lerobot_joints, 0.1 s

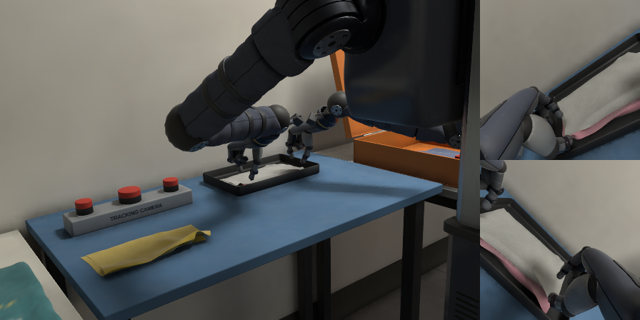R joints 19 23 -30 99 12 -57 20, 592 -151 57, 23 1 -97, 95 24 22, 15, tips 15 26 125, 15 68 126, 6 43 74, -10 40 66, -22 39 60. L joints 52 22 -84 95 4 -77 88, 577 45 56, 23 1 -97, -97 -12 -23, 20, tips 15 -22 125, 15 -71 126, 6 -44 75, -10 -40 66, -22 -39 60. Torso joints 752. Base. Camera -507 734 441, 82 -51 -26, -54 -84 -6
{"right_j1.pos": 19.3, "right_j2.pos": 23.1, "right_j3.pos": -29.7, "right_j4.pos": 99.0, "right_j5.pos": 11.6, "right_j6.pos": -57.0, "right_j7.pos": 20.5, "right_grip.pos": 15, "right_thumb_x.pos": 14.9, "right_thumb_y.pos": 26.0, "right_thumb_z.pos": 124.5, "right_index_x.pos": 14.7, "right_index_y.pos": 68.2, "right_index_z.pos": 125.6, "right_middle_x.pos": 6.2, "right_middle_y.pos": 43.3, "right_middle_z.pos": 74.2, "right_ring_x.pos": -10.3, "right_ring_y.pos": 39.9, "right_ring_z.pos": 65.8, "right_little_x.pos": -21.7, "right_little_y.pos": 39.2, "right_little_z.pos": 59.7, "left_j1.pos": 52.2, "left_j2.pos": 22.4, "left_j3.pos": -83.5, "left_j4.pos": 94.5, "left_j5.pos": 4.2, "left_j6.pos": -77.1, "left_j7.pos": 87.8, "left_grip.pos": 21, "left_thumb_x.pos": 14.6, "left_thumb_y.pos": -22.2, "left_thumb_z.pos": 124.6, "left_index_x.pos": 15.4, "left_index_y.pos": -70.7, "left_index_z.pos": 125.7, "left_middle_x.pos": 5.8, "left_middle_y.pos": -43.7, "left_middle_z.pos": 74.7, "left_ring_x.pos": -10.3, "left_ring_y.pos": -39.7, "left_ring_z.pos": 66.0, "left_little_x.pos": -21.7, "left_little_y.pos": -39.3, "left_little_z.pos": 59.8, "t1.pos": 752.4, "forward.pos": 0.0, "left.pos": 0.0, "turn_left.pos": 0.0}

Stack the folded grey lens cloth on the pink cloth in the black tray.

{"right_j1.pos": 23.2, "right_j2.pos": 22.7, "right_j3.pos": -29.9, "right_j4.pos": 97.9, "right_j5.pos": 15.3, "right_j6.pos": -62.7, "right_j7.pos": 19.2, "right_grip.pos": 8, "right_thumb_x.pos": 15.9, "right_thumb_y.pos": 31.0, "right_thumb_z.pos": 123.5, "right_index_x.pos": 15.7, "right_index_y.pos": 62.2, "right_index_z.pos": 124.6, "right_middle_x.pos": 5.8, "right_middle_y.pos": 43.6, "right_middle_z.pos": 73.6, "right_ring_x.pos": -10.3, "right_ring_y.pos": 39.9, "right_ring_z.pos": 65.8, "right_little_x.pos": -21.4, "right_little_y.pos": 39.3, "right_little_z.pos": 59.7, "left_j1.pos": 53.1, "left_j2.pos": 24.9, "left_j3.pos": -81.9, "left_j4.pos": 100.1, "left_j5.pos": 7.4, "left_j6.pos": -80.6, "left_j7.pos": 85.9, "left_grip.pos": 21, "left_thumb_x.pos": 14.8, "left_thumb_y.pos": -22.0, "left_thumb_z.pos": 124.7, "left_index_x.pos": 15.2, "left_index_y.pos": -70.9, "left_index_z.pos": 125.7, "left_middle_x.pos": 5.7, "left_middle_y.pos": -43.5, "left_middle_z.pos": 74.7, "left_ring_x.pos": -10.4, "left_ring_y.pos": -40.1, "left_ring_z.pos": 65.6, "left_little_x.pos": -21.4, "left_little_y.pos": -39.3, "left_little_z.pos": 59.9, "t1.pos": 752.4, "forward.pos": 0.0, "left.pos": 0.0, "turn_left.pos": 0.0}
